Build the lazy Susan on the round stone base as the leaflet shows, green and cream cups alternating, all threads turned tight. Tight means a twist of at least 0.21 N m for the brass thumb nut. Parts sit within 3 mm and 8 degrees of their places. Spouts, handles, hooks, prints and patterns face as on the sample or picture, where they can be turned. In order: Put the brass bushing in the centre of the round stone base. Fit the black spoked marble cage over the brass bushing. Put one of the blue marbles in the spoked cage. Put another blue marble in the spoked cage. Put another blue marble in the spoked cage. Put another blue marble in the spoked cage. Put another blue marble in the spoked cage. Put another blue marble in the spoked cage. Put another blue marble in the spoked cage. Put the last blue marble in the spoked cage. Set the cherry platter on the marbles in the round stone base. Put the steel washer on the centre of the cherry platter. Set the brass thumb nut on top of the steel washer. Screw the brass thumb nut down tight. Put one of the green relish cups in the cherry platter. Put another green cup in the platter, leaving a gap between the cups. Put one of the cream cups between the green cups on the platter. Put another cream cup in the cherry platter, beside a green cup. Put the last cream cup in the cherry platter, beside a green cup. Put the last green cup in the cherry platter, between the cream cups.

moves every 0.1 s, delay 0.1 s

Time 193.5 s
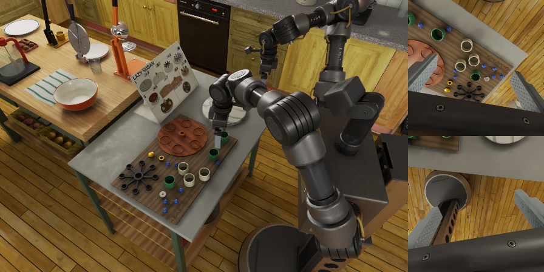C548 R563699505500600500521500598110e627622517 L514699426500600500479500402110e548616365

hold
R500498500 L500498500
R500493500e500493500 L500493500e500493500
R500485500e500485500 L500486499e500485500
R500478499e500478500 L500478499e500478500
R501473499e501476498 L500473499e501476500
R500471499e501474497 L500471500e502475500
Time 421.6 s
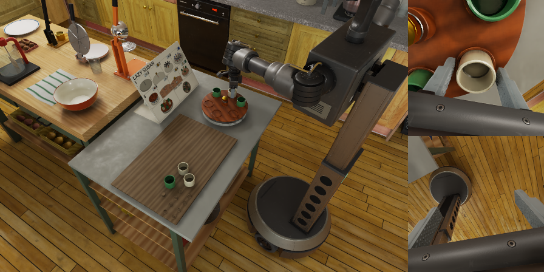C548 R656664610500600500568500573110e716587588 L539771573500600500508500600061e532672519

L500481499500500500503
L497468496
L493464489e482470491
L483469476500501500500e471472479
L474481462
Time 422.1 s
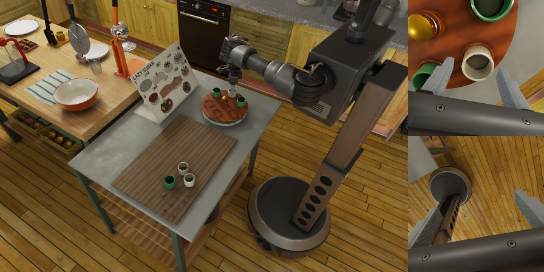C548 R656664610500600500568500573110e716587588 L538760571500600500508500600064e528665517

L467493452500501499500
L464500449500502499500
L463504447
L465504447499502500500
L465504447
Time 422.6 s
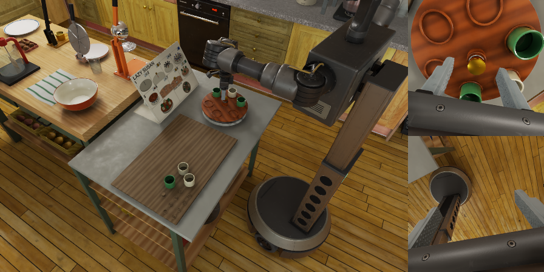C548 R656664610500600500568500573110e716587588 L523756550500600501511499599064e509659497

L467504447499502500500e475496452
L466504446500502500500e477495449
L468504446e481495448
L468504444500501500500
L470505443500502500500
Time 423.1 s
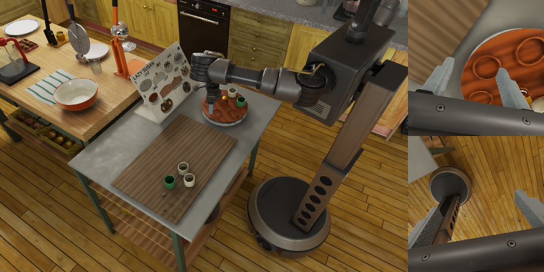C548 R656664610500600500568500573110e716587588 L506758524500600500513500599064e496657472

L472504444500502500500
L474504443499502500500
L475504442
L476504442500502500500e499497446
L477504440
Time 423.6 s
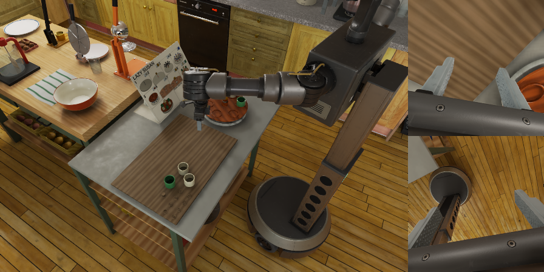C548 R656664610500600500568500573110e716587588 L493760497500600500516500599064e492658446

L479503442500502500500e507505445
L479504440
L479504440500502500500
L479504440
L480506441500502500500
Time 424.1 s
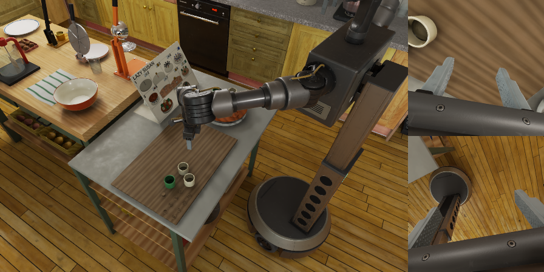C548 R656664610500600500568500573110e716588587 L482762468500600500519500598064e495659419

L483511448
L486515458
L491518475
L496517489
L499511498
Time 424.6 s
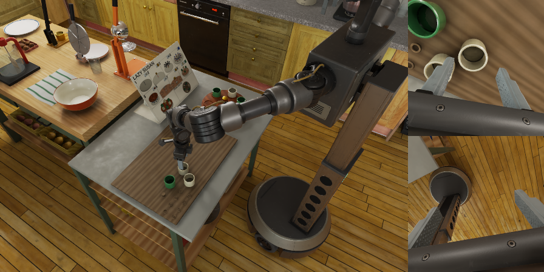C548 R656664610500600500568500573110e716588587 L474768445500600501521499598064e500661404

hold
hold
L501500500
hold
L500504500
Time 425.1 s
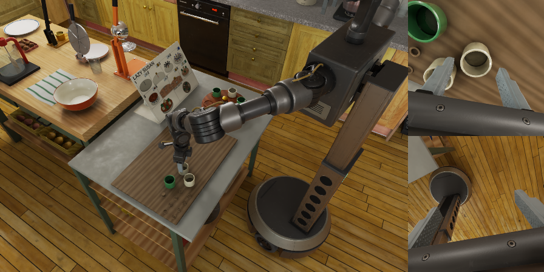C548 R656664610500600500568500573110e716587587 L473771444500600500521500598064e500663404

L500509501
L500516500
L500521500
L501520500
L500515500
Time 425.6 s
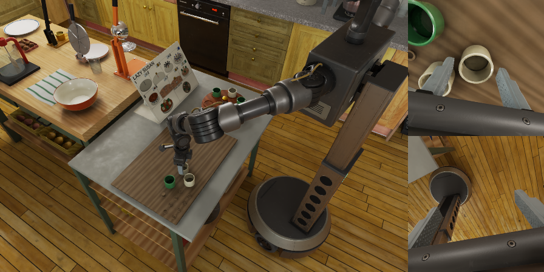C548 R656664610500600500568500573110e716587587 L474776444500600500521500598064e499665407

L500509501
hold
L500501500
hold
L500500499500500500481
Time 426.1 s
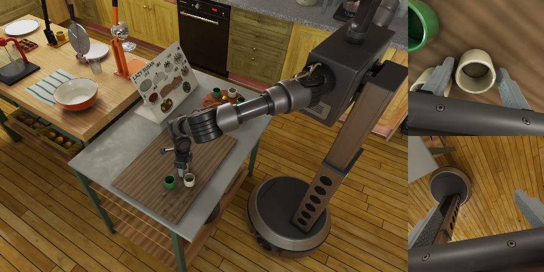C548 R656664610500600500568500573110e716587587 L474781444500600500521500598064e499668408

hold
hold
hold
hold
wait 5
L500491501
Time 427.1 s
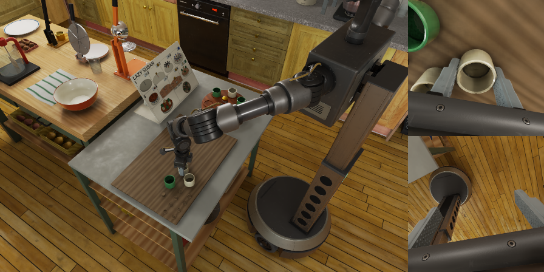C548 R656664610500600500568500573110e716587587 L474781444500600500521500598050e499668408

L501481502
L507472511
L517469522
L526474535
L532483544
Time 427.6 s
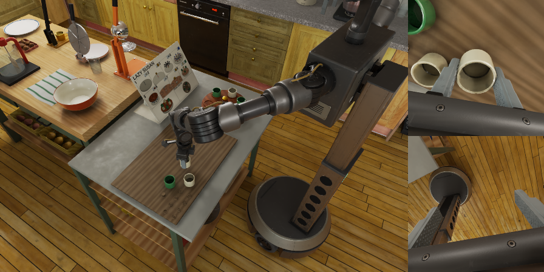C548 R656664610500600500568500573110e716587587 L477770450500600500521500598050e499664406

L535491550
L536494551
L537495551
L537494550e489500547
L537494550
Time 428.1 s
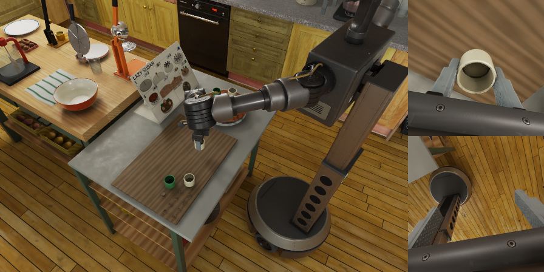C548 R656664610500600500568500573110e716587587 L495766473500600500521500598050e495664420

L536494550
L537495551
L536495550
L536495550e503501561
L536495551
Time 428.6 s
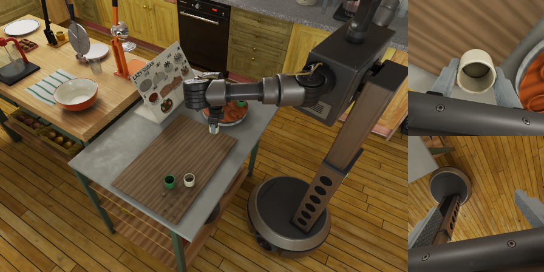C548 R656664610500600500568500573110e716587587 L513764498500600500521500598050e492665446

L537494551
L537495550
L536495549
L534497548e521502556
L530504541e521504548
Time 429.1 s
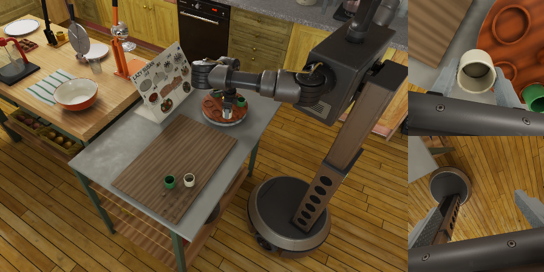C548 R656664610500600500568500573110e716587588 L531761522500600500521500598050e498666475

L523510532
L513515518
L505515507
L500511500
hold
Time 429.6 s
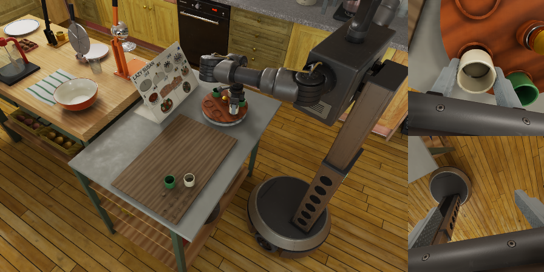C548 R656664610500600500568500573110e716587588 L539767533500600500521500598050e505670490

hold
hold
hold
hold
hold
